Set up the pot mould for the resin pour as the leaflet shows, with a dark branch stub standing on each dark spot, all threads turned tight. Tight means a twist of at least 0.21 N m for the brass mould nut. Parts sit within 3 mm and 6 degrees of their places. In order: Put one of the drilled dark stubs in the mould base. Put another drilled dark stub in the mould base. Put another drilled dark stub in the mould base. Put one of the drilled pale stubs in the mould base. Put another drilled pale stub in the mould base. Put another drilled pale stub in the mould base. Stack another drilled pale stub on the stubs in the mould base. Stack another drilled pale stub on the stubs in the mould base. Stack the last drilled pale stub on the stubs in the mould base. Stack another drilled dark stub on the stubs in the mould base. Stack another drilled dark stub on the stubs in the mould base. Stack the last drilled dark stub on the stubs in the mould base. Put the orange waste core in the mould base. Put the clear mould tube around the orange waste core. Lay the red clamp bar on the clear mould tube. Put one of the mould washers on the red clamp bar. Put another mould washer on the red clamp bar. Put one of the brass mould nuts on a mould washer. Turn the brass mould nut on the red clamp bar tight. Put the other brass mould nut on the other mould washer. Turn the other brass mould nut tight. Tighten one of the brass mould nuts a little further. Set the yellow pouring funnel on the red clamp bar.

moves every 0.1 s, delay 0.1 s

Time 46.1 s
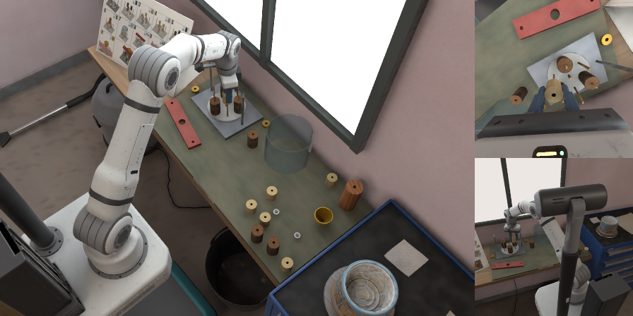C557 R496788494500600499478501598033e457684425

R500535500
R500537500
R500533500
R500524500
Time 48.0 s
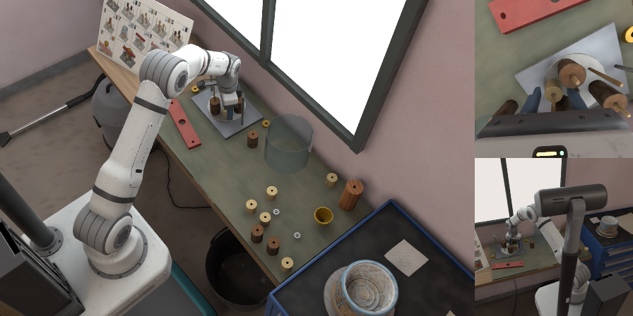C557 R497809494500600499478501598052e460693431

R500469500
R500457500
R501452497
R504458490
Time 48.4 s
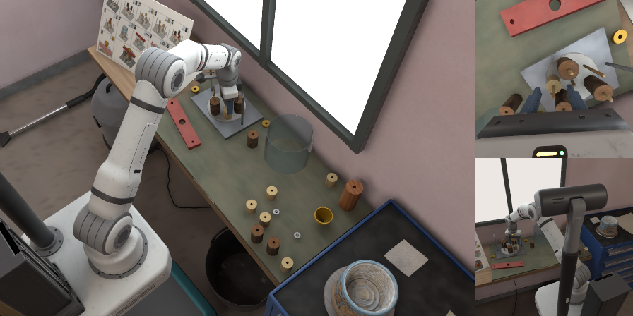C557 R497801494500600499478501598052e458688428

R509469476
R514481459500498500500
R518490445500497500500
R519498437
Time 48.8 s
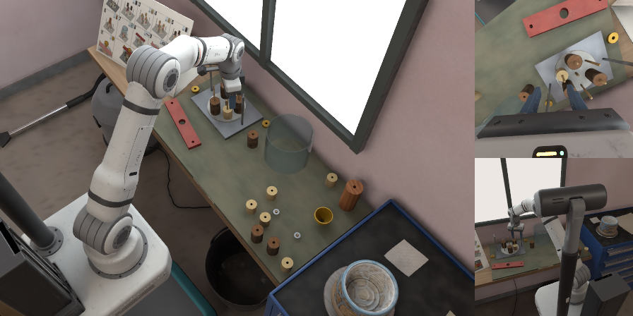C557 R500785485500600499478501597052e457679418

R518504436499498500500
R518507436499497500500
R518508436500497500500
R518510436500497500500
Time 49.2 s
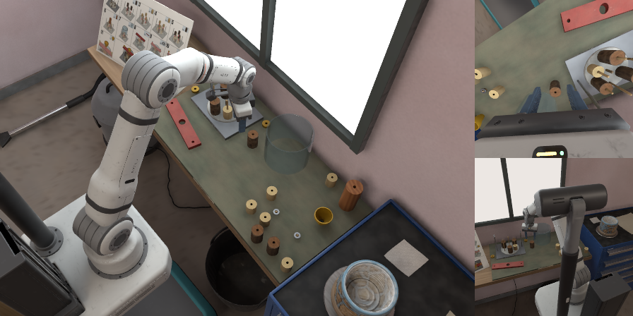C557 R507786460499600499474501597052e459671405

R517512437499497500500
R517513437499497500500
R517514437
R517514436500498500500
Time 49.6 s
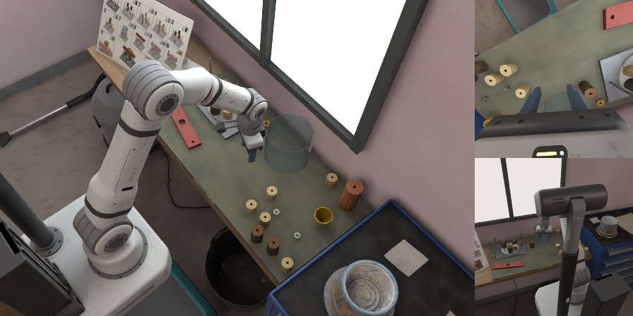C557 R513790435499600499470500595052e462667394

R517515437499497499500
R517515438499497499500
R516515443
R514514451500499500500
